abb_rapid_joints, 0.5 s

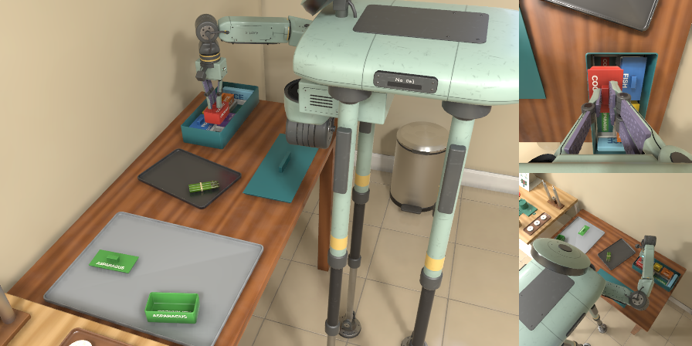R joints 87 104 -76 114 -72 98 -60, 604 -200 138, 0 0 -100, 100 -1 0, 11. Torso joints 565. Base. Camera -110 1132 961, 32 -74 -60, -93 -36 -5
MoveAbsJ [87.0,103.7,-75.6,113.6,-71.6,97.6,-60.1], vmax, fine, tool0;
g_MoveTo 11.2;
Set_torso [564.7];
Set_base [0.0,0.0,0.0];

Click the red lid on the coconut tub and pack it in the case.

MoveAbsJ [86.3,101.6,-79.1,117.1,-74.7,94.5,-57.1], vmax, fine, tool0;
g_MoveTo 0.0;
Set_base [-0.1,0.1,0.0];
